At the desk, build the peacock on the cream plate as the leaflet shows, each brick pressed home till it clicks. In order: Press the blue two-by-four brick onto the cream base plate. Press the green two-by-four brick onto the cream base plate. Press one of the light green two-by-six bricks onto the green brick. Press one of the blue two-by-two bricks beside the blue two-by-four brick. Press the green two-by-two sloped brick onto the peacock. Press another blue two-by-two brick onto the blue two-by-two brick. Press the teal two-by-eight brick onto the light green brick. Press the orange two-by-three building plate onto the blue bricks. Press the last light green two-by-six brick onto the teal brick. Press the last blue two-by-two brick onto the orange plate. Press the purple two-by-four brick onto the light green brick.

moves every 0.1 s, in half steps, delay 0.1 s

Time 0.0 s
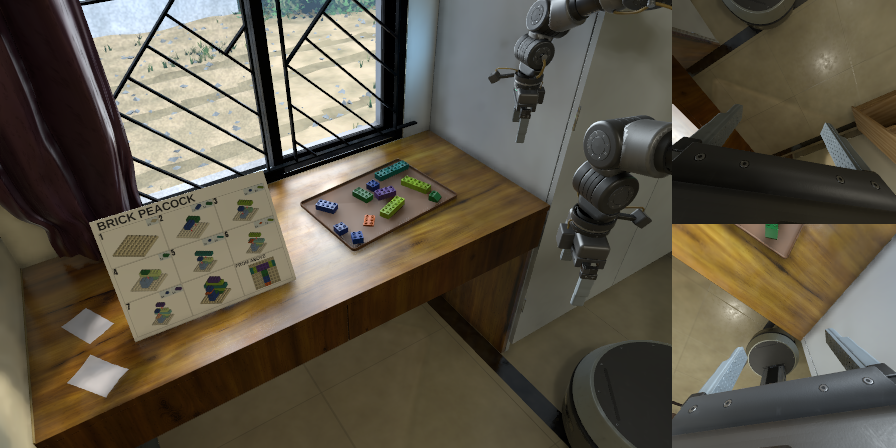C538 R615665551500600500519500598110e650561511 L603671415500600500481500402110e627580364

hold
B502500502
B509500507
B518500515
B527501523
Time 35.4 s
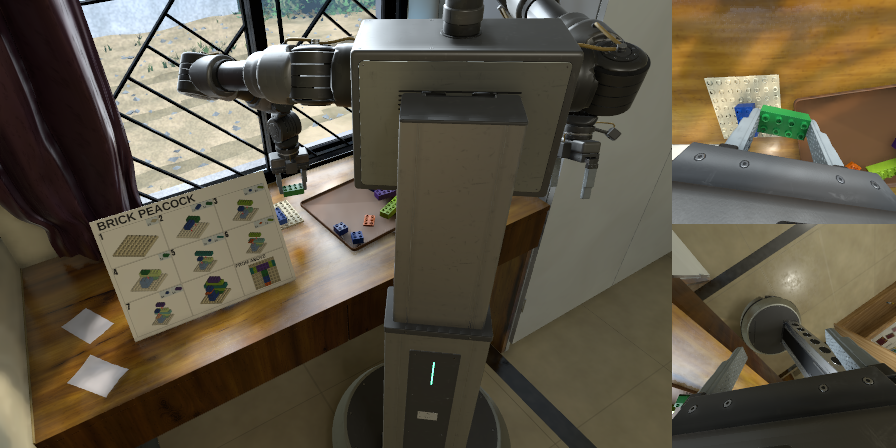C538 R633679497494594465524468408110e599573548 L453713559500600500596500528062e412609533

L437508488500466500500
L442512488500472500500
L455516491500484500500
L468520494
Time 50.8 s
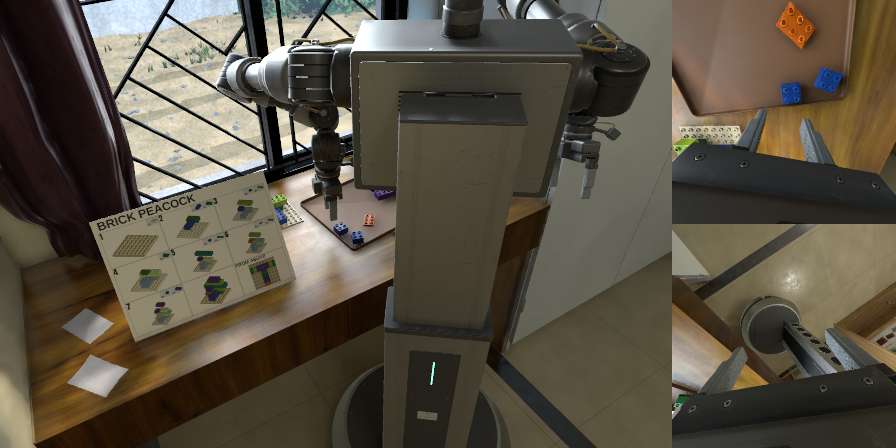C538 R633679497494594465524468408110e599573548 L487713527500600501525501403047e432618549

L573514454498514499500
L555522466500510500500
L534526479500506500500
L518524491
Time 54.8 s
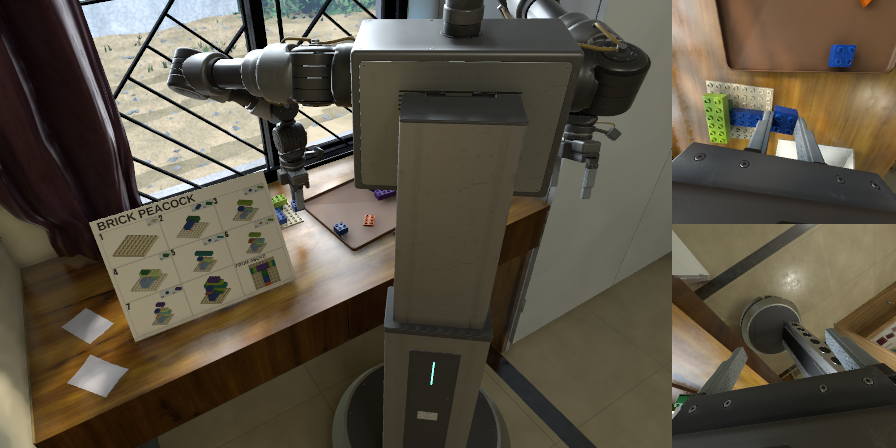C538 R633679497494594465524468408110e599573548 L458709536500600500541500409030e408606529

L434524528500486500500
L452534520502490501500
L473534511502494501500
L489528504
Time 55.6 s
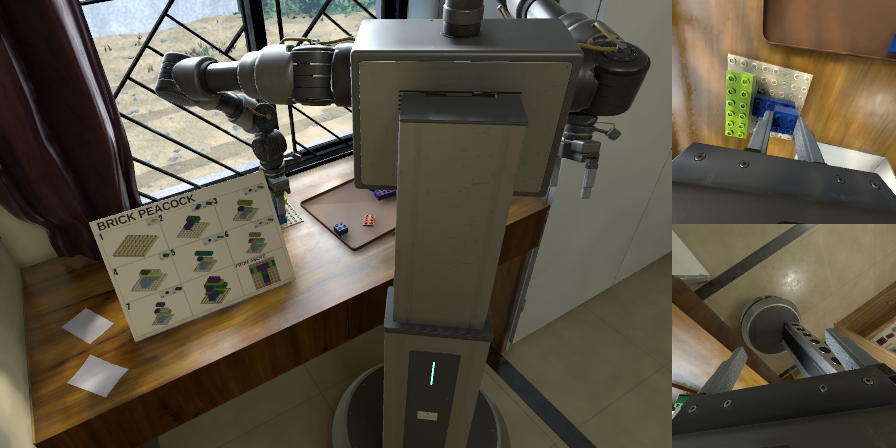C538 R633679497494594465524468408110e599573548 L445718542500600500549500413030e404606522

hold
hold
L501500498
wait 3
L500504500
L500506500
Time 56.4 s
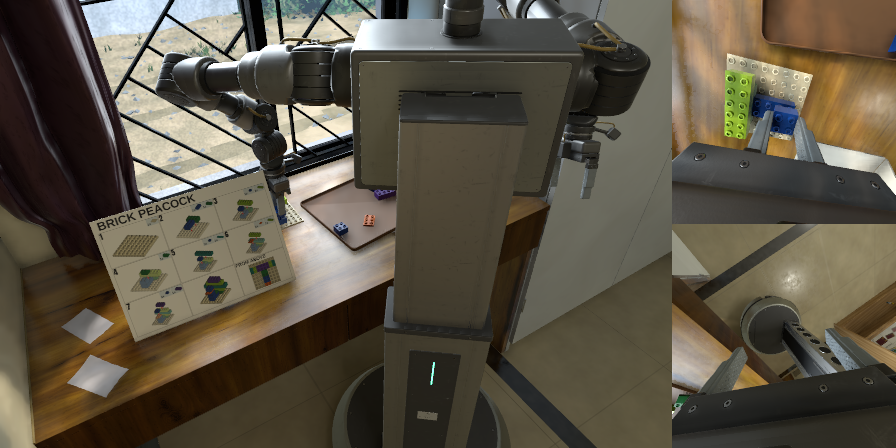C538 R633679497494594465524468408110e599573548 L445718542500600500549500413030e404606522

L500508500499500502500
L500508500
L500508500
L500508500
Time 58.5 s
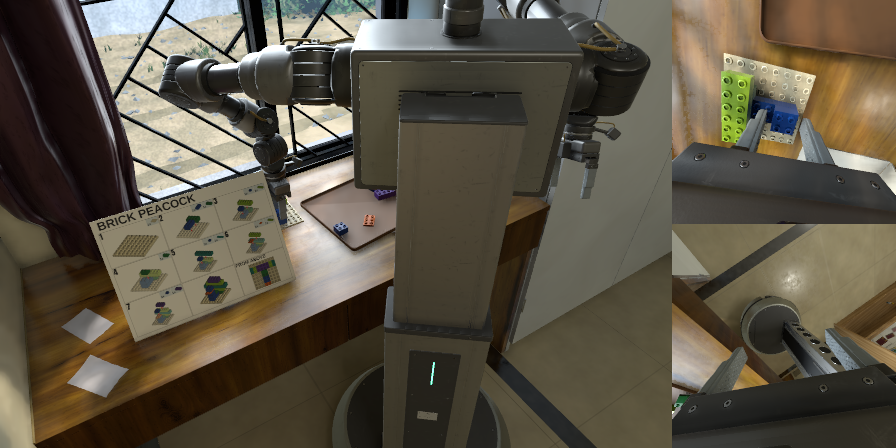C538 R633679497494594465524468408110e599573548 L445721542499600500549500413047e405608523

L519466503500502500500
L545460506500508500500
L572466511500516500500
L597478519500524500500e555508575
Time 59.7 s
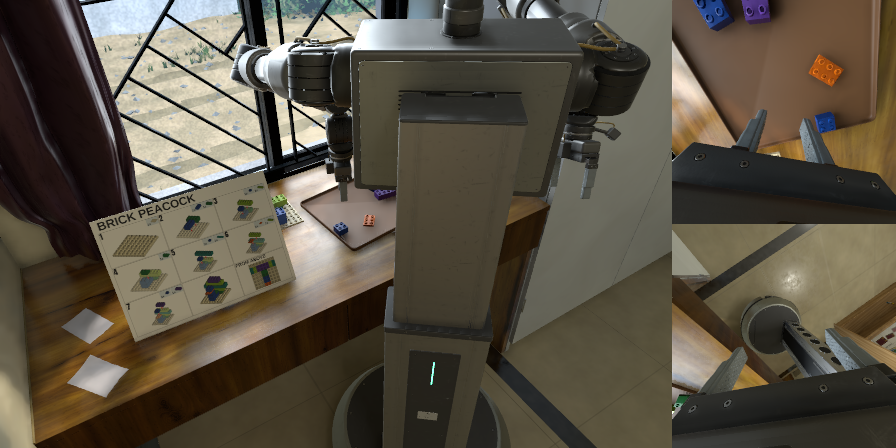C538 R633679497494594465524468408110e599573548 L496712551500600499507500400047e440614555

L615500519501528498500e615506540
L614498520501528498500e615504532
L612498519500530500500
L614500520500530500500
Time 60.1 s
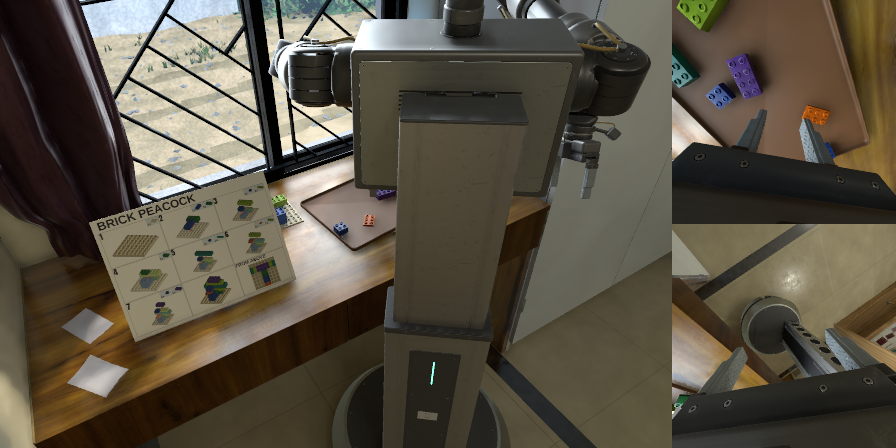C538 R633679497494594465524468408110e599573548 L520713555500600500486500401047e464615564

L614500520501530498500
L614500520501530498500
L611498521500528500500
L605502518500528500500
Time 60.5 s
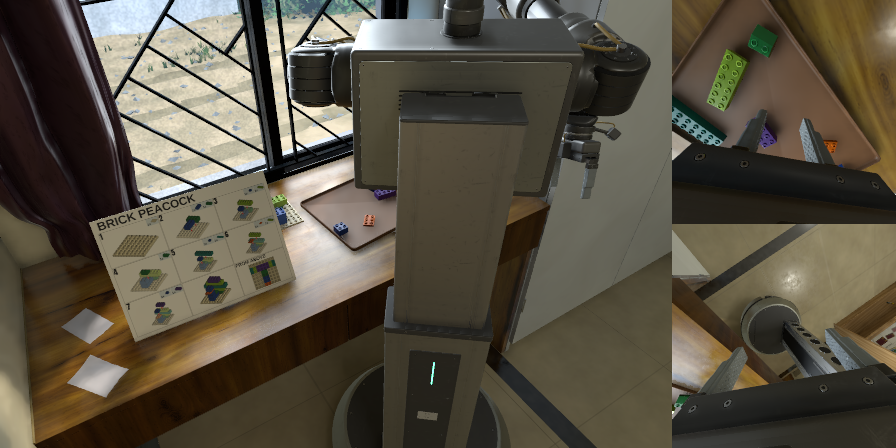C538 R633679497494594465524468408110e599573548 L543713560500600500465500406047e487615566

L598506517501528498500
L582514514501526498500
L562520510501522498500
L537524505
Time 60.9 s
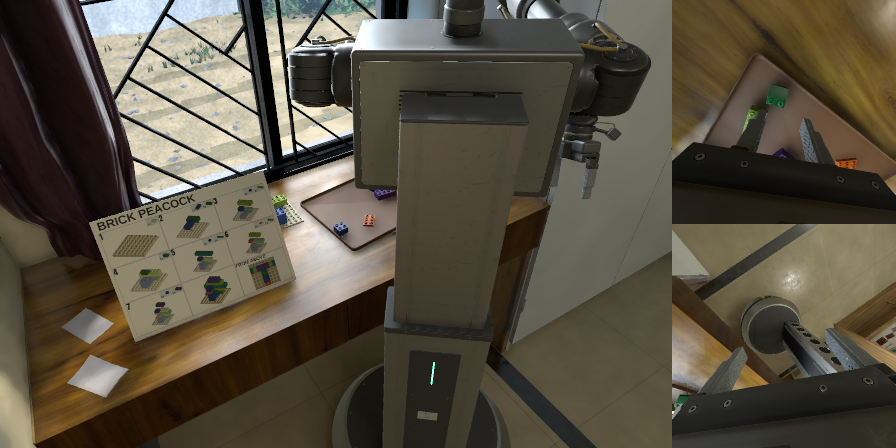C538 R633679497494594465524468408110e599573548 L562715563500600499448499415047e507615564

L517524504
L506516502500500500500
hold
hold
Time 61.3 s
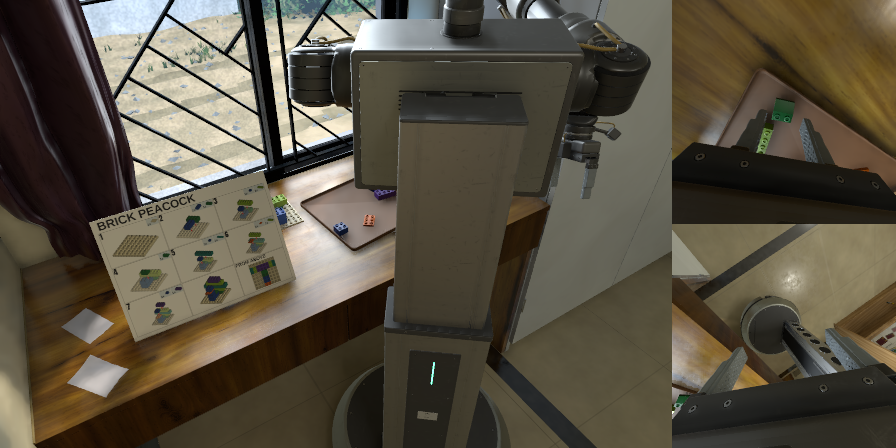C538 R633679497494594465524468408110e599573548 L566719564500600499445500416047e513618561

hold
L502518501
L503534503503502500500
L503542500
L501538498
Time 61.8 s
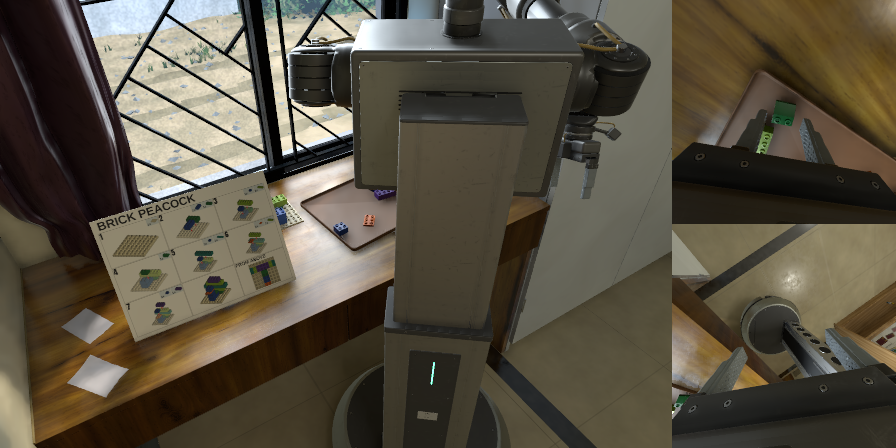C538 R633679497494594465524468408110e599573548 L566722564500600500445500417047e515620560

L498528499
L500518500
hold
hold
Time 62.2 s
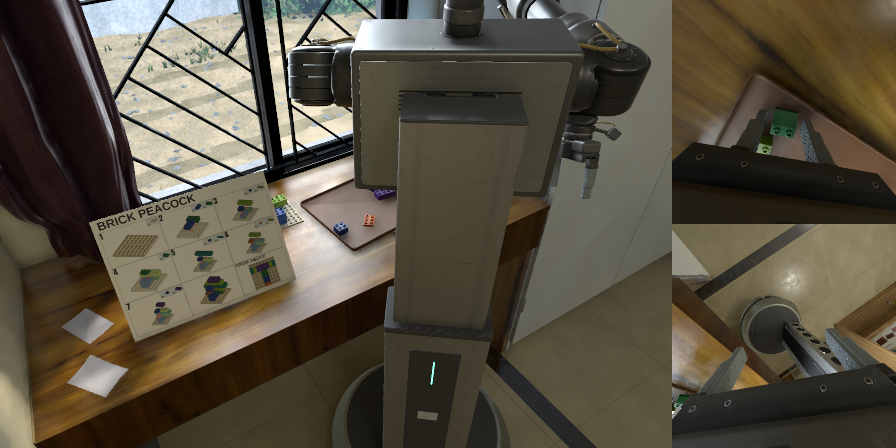C538 R633679497494594465524468408110e599573548 L566728564500600501444501417047e516624558

hold
L500500500500500500460
L500500500500500500460
L500500500500500500460
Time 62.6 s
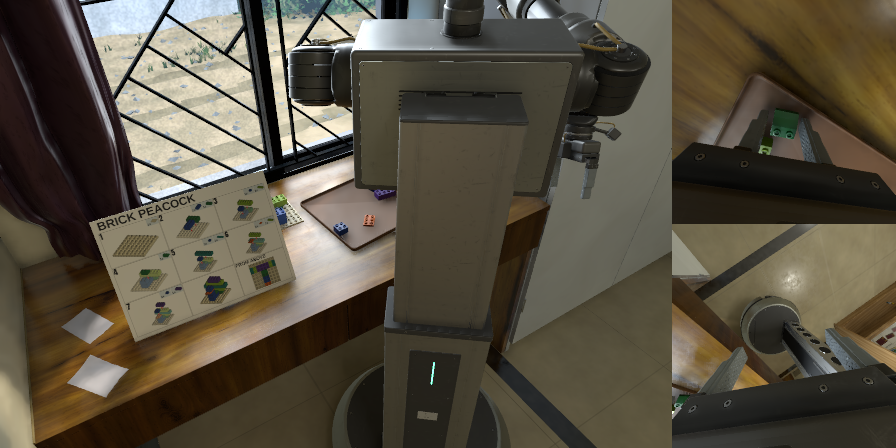C538 R633679497494594465524468408110e599573548 L566728564500600501444501417036e516624558

L500500500500500500469
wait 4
L498488499
L498476499
L493464499
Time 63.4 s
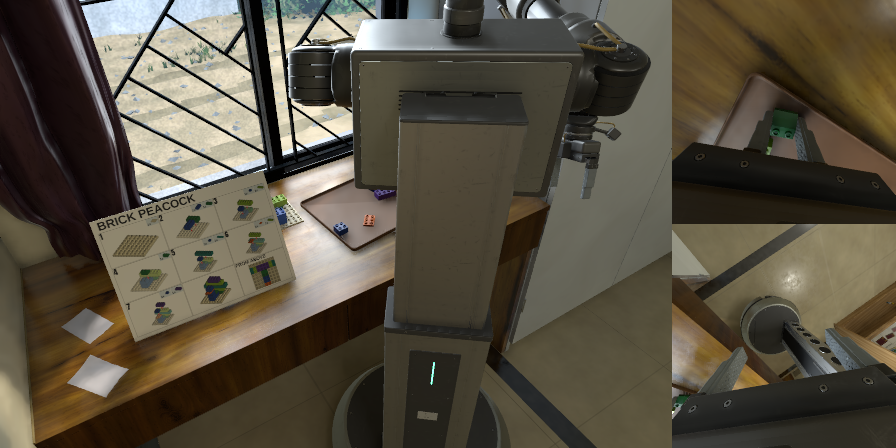C538 R633679497494594465524468408110e599573548 L566728564500600501444501417030e516624558

L486458498497498500500
L473452498498488499500
L461454496500478500500
L450462494500468500500
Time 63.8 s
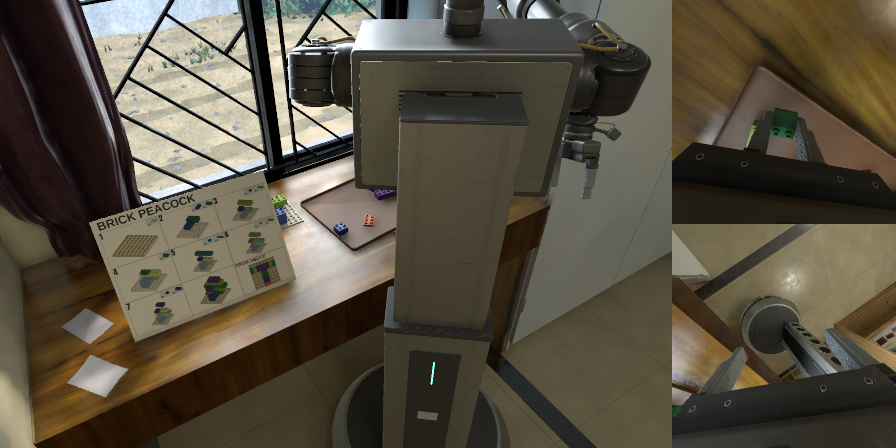C538 R633679497494594465524468408110e599573548 L563719564500600500447500415030e511618562

L444472492499462502500
L438482492499460502500
L438488492500460500500
L436494493500460500500
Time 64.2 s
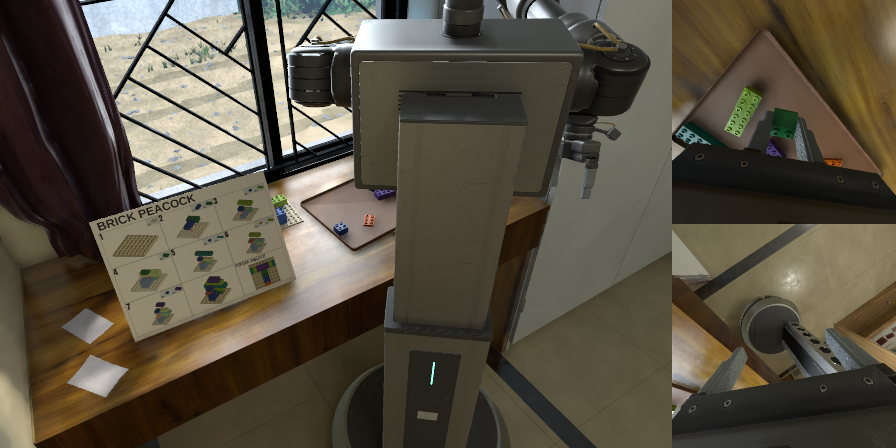C538 R633679497494594465524468408110e599573548 L552713562500600500470500405030e498616565

L437498491500460500500
L437498491499458502500
L438498492499460502500
L437496494500460500500
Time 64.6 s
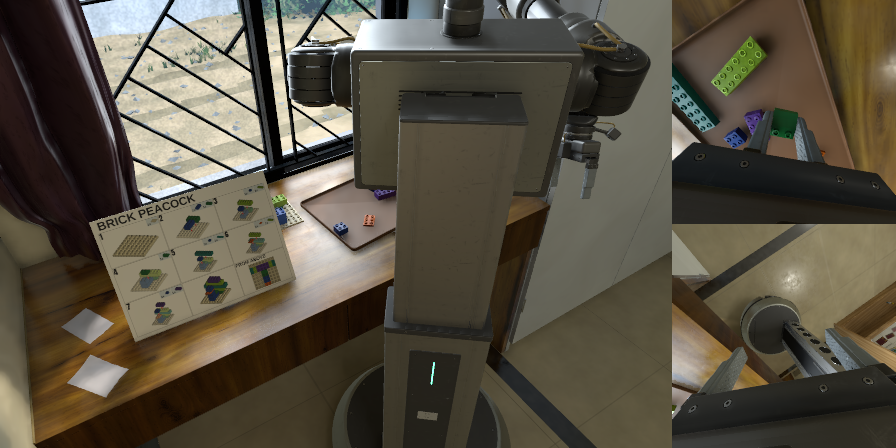C538 R633679497494594465524468408110e599573548 L539712561500600501499501400030e485617566

L436496493500460500500
L436496493500460500500
L436498493500460500500
L437498491500460500500
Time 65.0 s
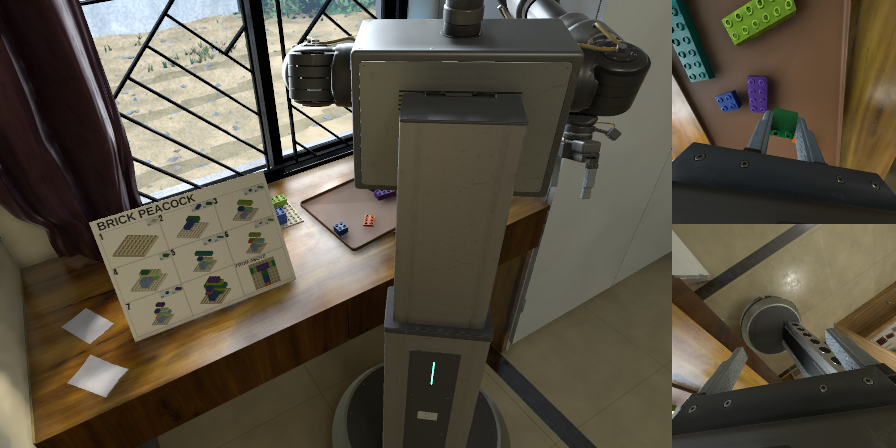C538 R633679497494594465524468408110e599573548 L526711559500600500527500404030e471618565

L437498491500460500500
L438496492500460500500
L437496494500460500500
L436496493498460499500
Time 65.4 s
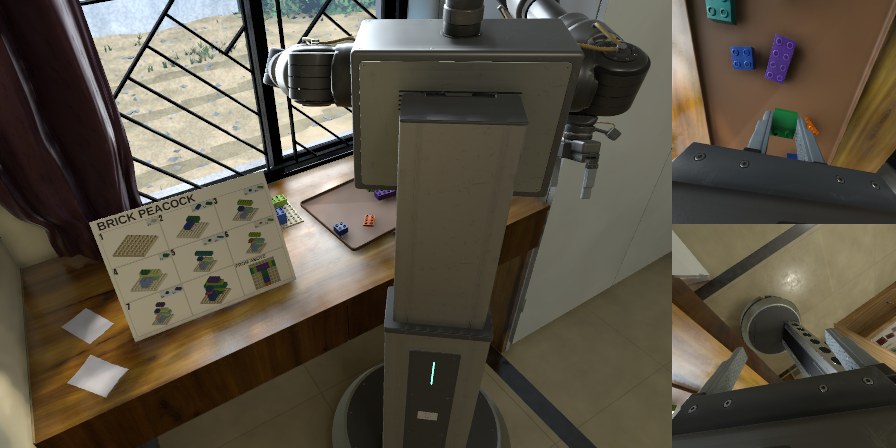C538 R633679497494594465524468408110e599573548 L513711558500600501554501416030e457618561

L436498493497460500500
L437498491499460502500e440488478
L437496491500460500500
L436496493500460500500
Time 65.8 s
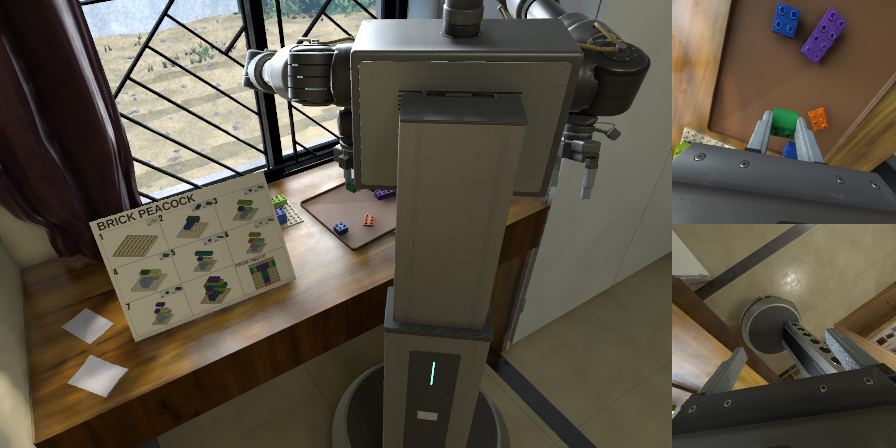C538 R633679497494594465524468408110e599573548 L500710556500600500575500434030e444617556

L436496493500458500500
L437498491500460500500
L436498493500460500500
L437496494500460500500
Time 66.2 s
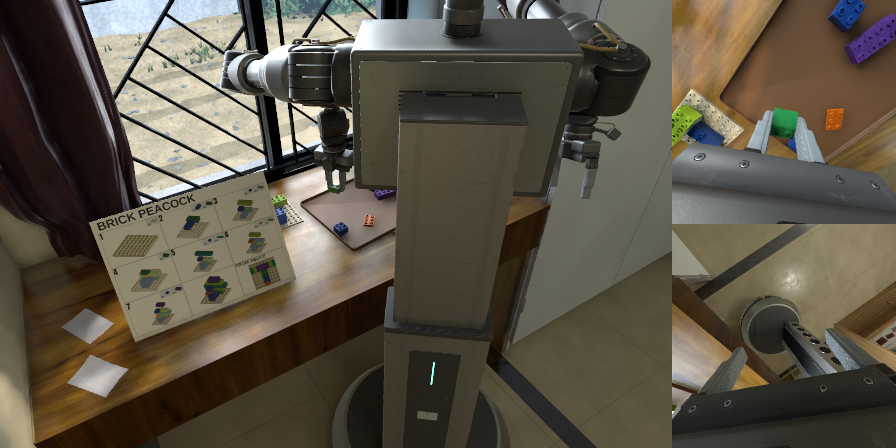C538 R633679497494594465524468408110e599573548 L487709554500600500591500459030e432615549

L436496493500460500500
L437498491500460500500
L437500491500460500500
L438498492500460500500
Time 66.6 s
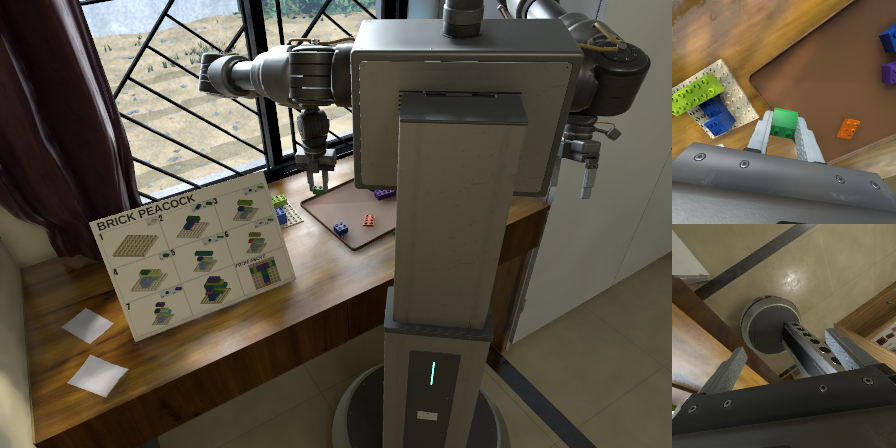C538 R633679497494594465524468408110e599573548 L473709553500600500599500487030e420612541

L437498494500460500500
L436498493500460500500
L437500491500460500500
L437502491500460500500e467480459
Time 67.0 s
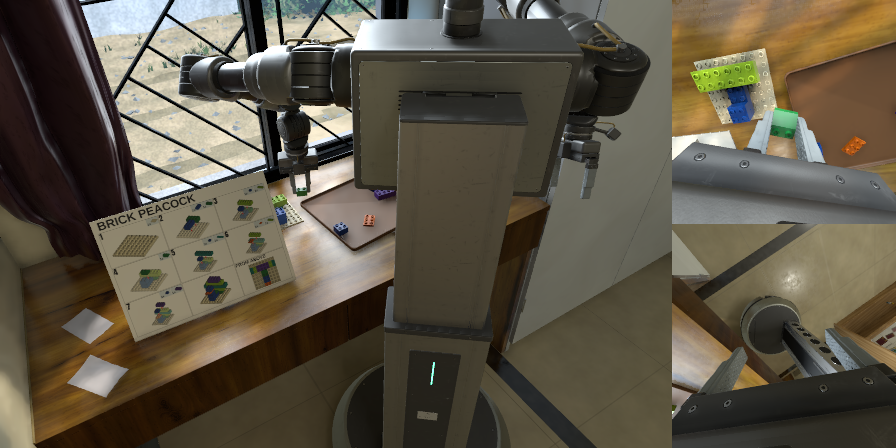C538 R633679497494594465524468408110e599573548 L460709551500600500599500516030e411610531

L438504492500460500500
L443508493500464500500
L448514493500472500500
L457518495502484501500
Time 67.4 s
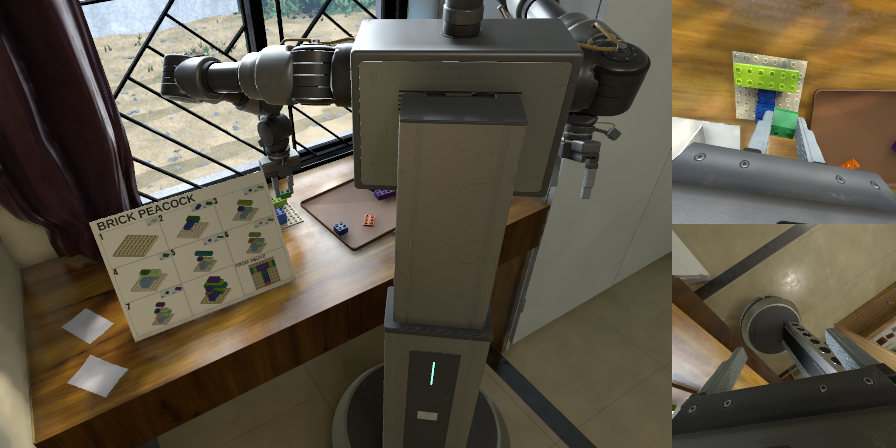C538 R633679497494594465524468408110e599573548 L448710550501600500591500542030e404606522

L470520495
L483520499500498500500
L493516499
L500512500
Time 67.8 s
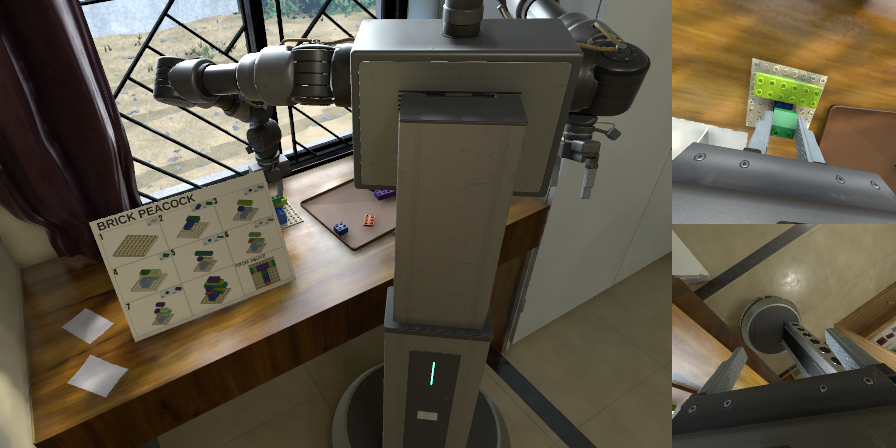C538 R633679497494594465524468408110e599573548 L441714549500600500587500549030e402606519

L501510498
L501506498
L500504500
hold
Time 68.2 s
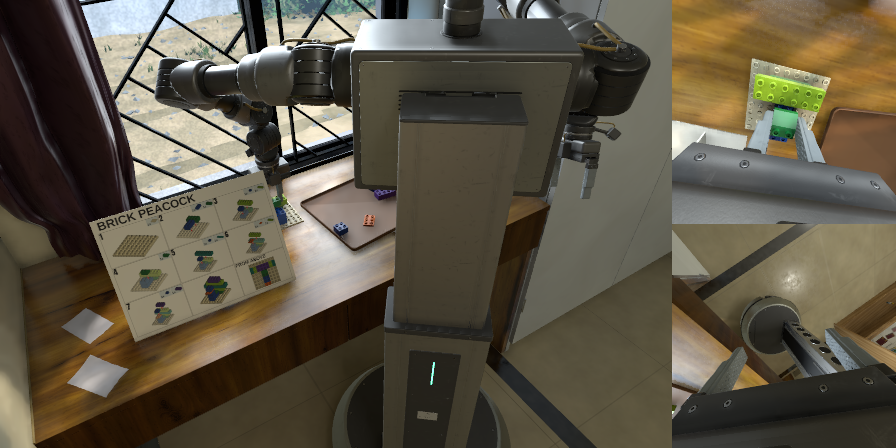C538 R633679497494594465524468408110e599573548 L441716549500600500587500549030e403607519

hold
hold
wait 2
L499504502508500506500
L499508502517500511500
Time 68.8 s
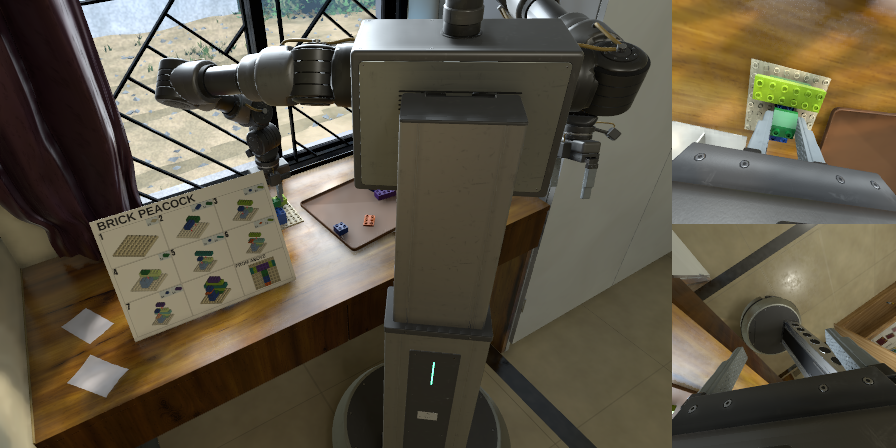C538 R633679497494594465524468408110e599573548 L441716549500600501587500549030e403608519

L500510500515500510500
L500508500507500504500
L501506498
L501502498
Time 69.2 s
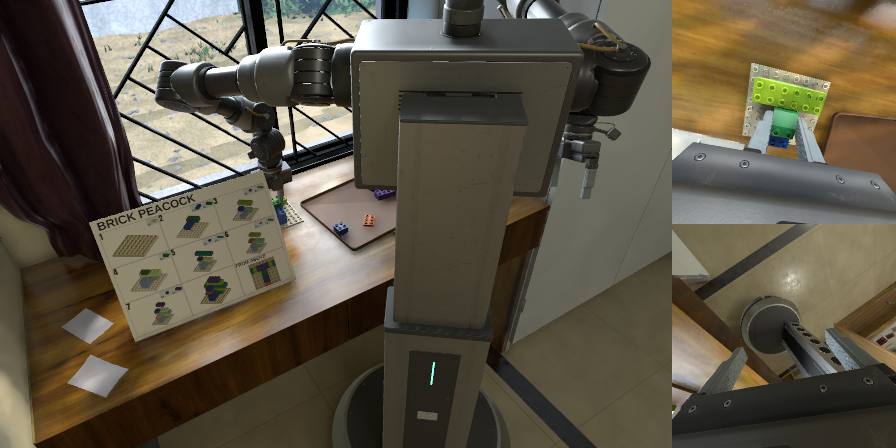C538 R633679497494594465524468408110e599573548 L441718549495599509587500549030e403609519

L501502498497500497500
L501502498491500495500
L500504500488500492500
L499506502488500492500
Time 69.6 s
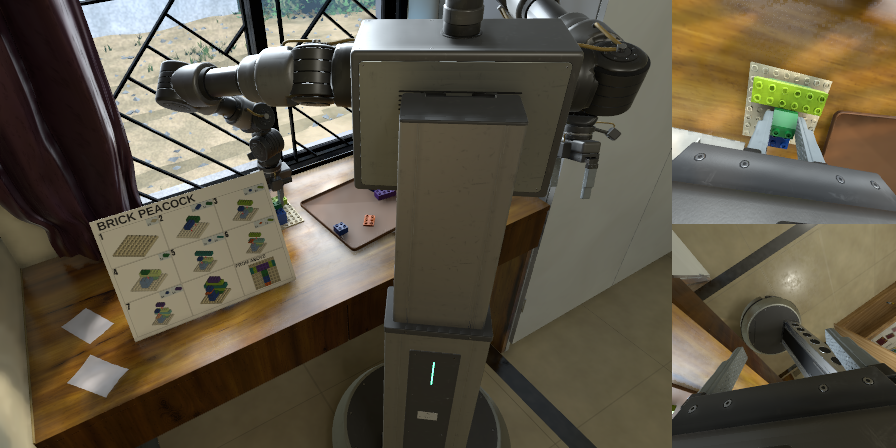C538 R633679497494594465524468408110e599573548 L441719549497600505587500549030e403609519

L500504500491500495500
hold
hold
L500506500
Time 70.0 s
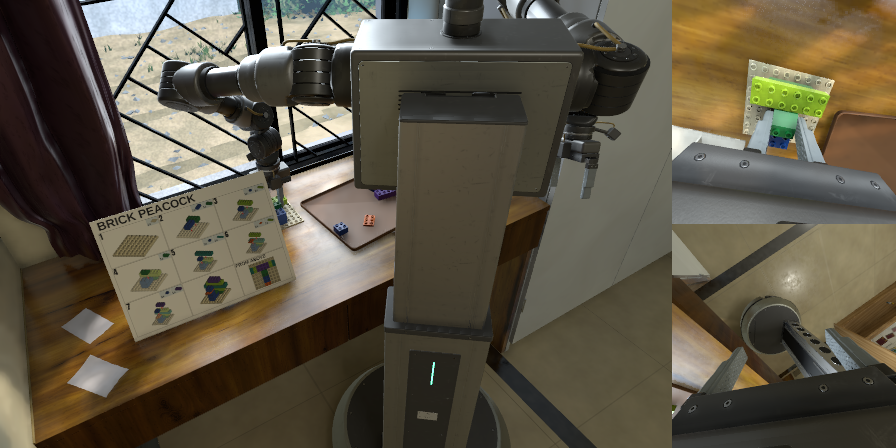C538 R633679497494594465524467408110e599573548 L441719549500600500587500549030e404609520

L500510500
L500512500
L500510500
L501508498
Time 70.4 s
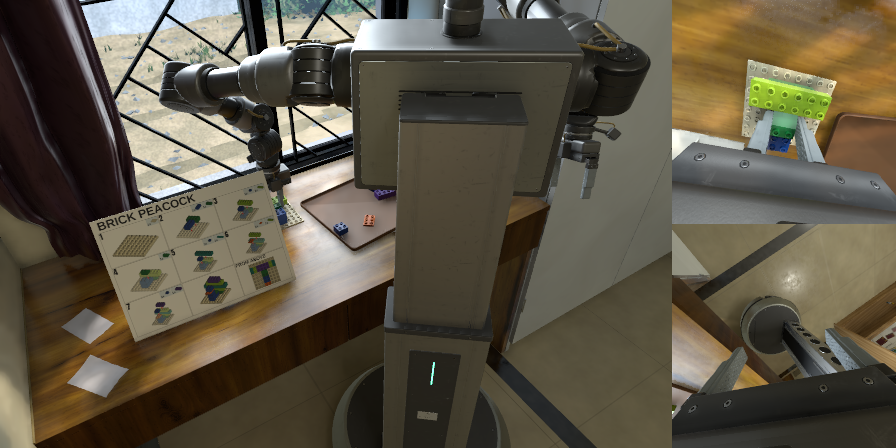C538 R633679497494594465524468408110e599573548 L441721549500600500587500549030e404610521

L501508498
L500508500
L500510500
L500514500
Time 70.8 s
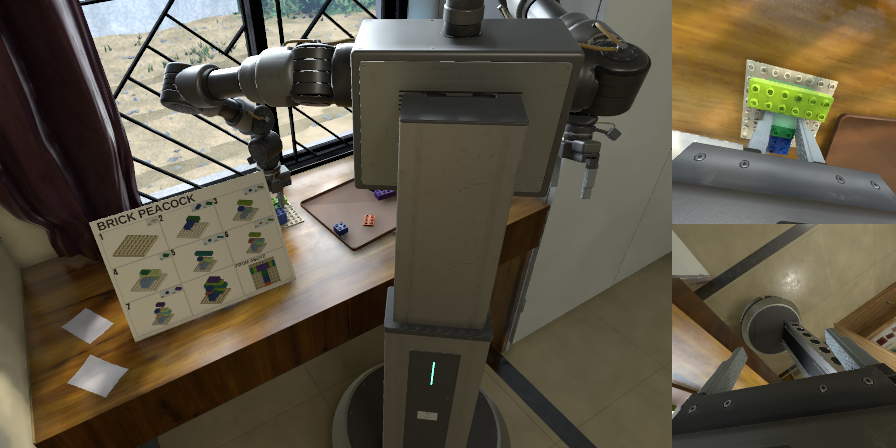C538 R633679497494594465524468408110e599573548 L441722549500600500587500549030e405611521

L500518500
hold
hold
hold
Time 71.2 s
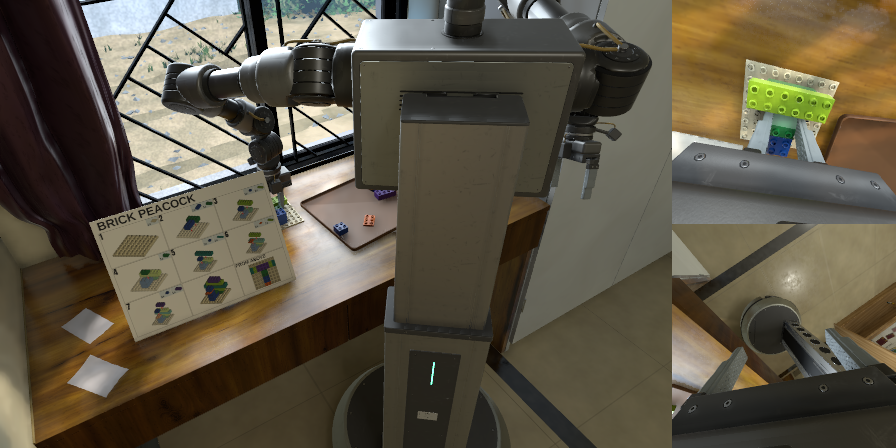C538 R633679497494594465524468408110e599573548 L441723549500600500587500549030e405612521

L500506500
L500500500
hold
L500498500500500500517
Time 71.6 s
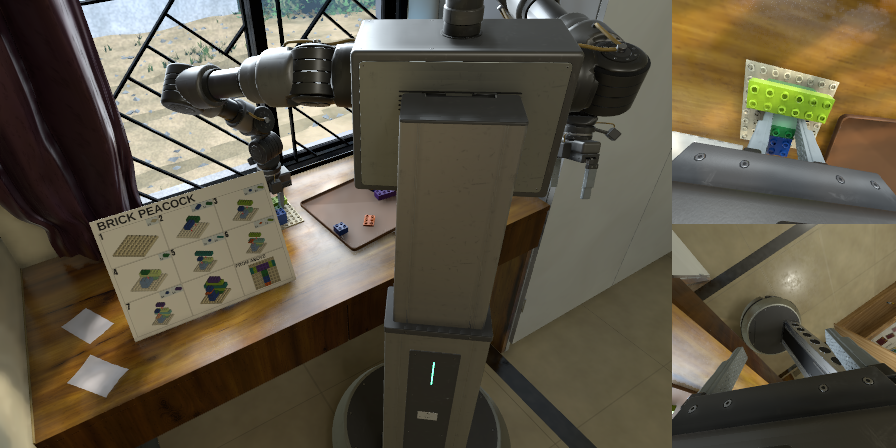C538 R633679497494594465524467408110e599574548 L441723549500600500587500549030e405612521

hold
hold
hold
hold
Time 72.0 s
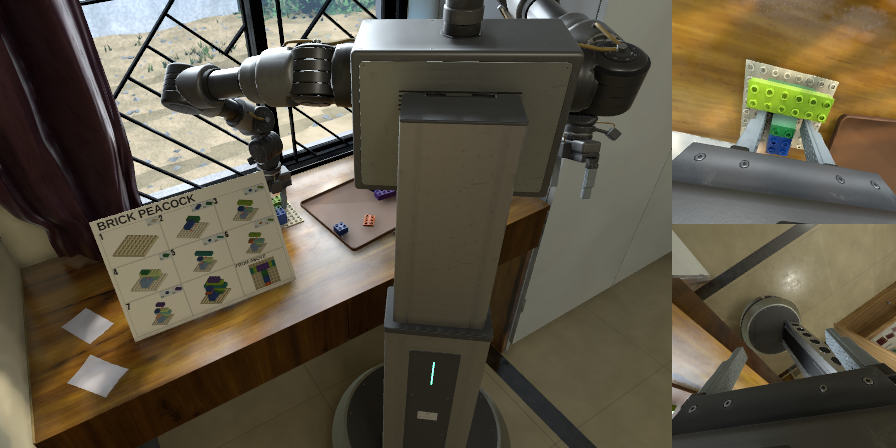C538 R633679497494594465524468408110e599573548 L441723549500600500587500549047e405612521

hold
L504482501
L512464505
L534454516500498500500
L562456526500496500500e522492539
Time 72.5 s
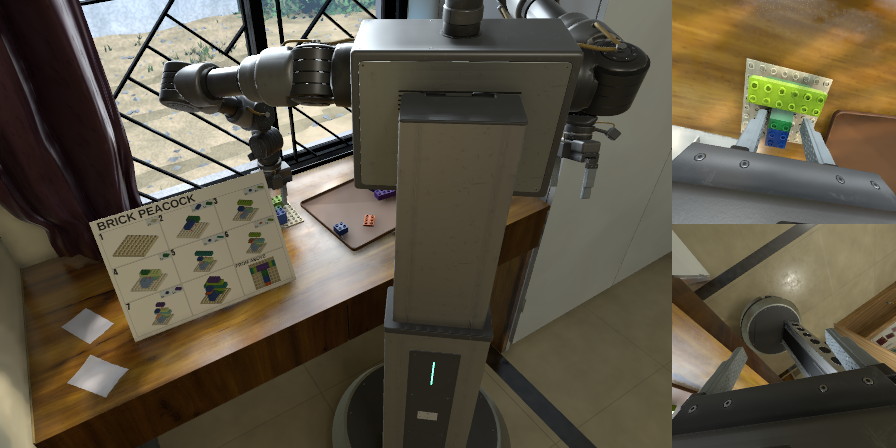C538 R633679497494594465524467408110e599573548 L442718549500600500587500549047e404610521

L585468535500494500500e542504562
L597482543500492500500e557518572
L605494547500492500500e570526578
L605498547500492500500e576522577
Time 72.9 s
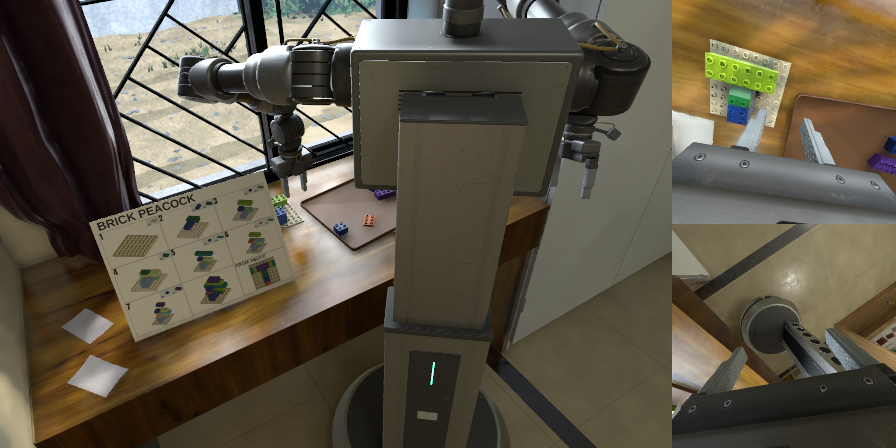C538 R633679497494594465524468408110e599573548 L460712557500600500585500553047e411611531

L603500545500490500500
L604500544500490500500
L604500544500492500500
L606498545500492500500
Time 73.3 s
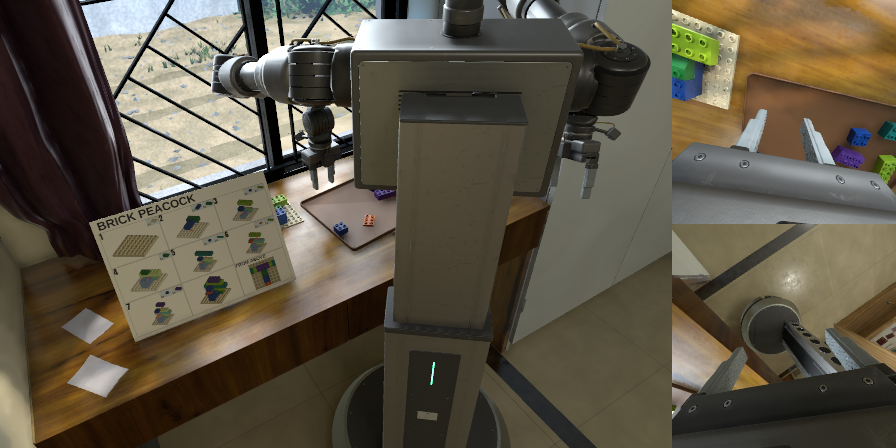C538 R633679497494594465524468408110e599573548 L481713566500600500581500559047e428615546

L603500545500492500500
L604500544500492500500
L599504541502492501500
L591506538502492501500
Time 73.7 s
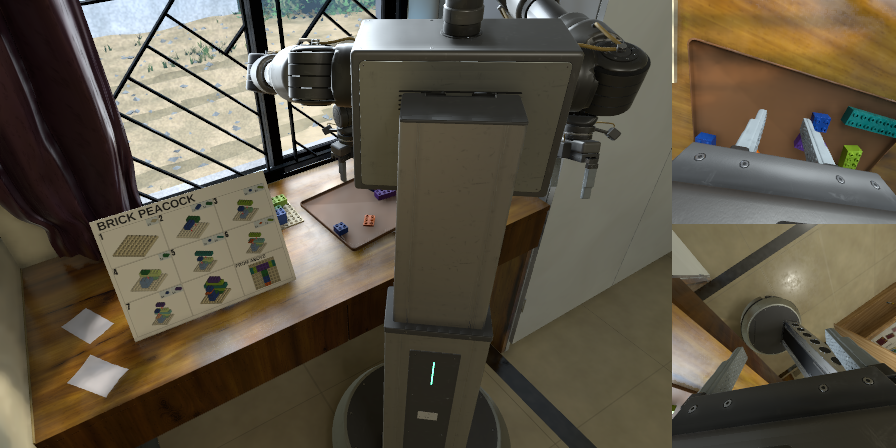C538 R633679497494594465524468408110e599573548 L502713576500600500577500563047e447619557

L574514531500492500500
L555520525501494498500
L532526514
L516524509
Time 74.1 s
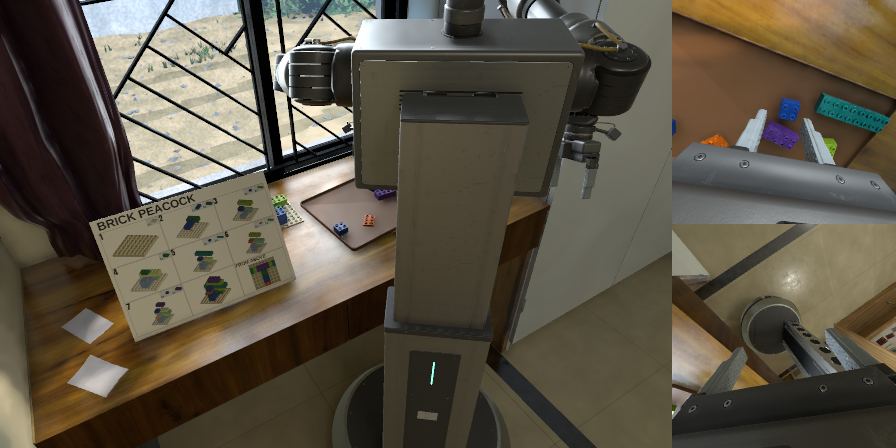C538 R633679497494594465524468408110e599573548 L516716582500600500574500567047e464622562

L506514502
L502504501
hold
hold
L500518500500498500500
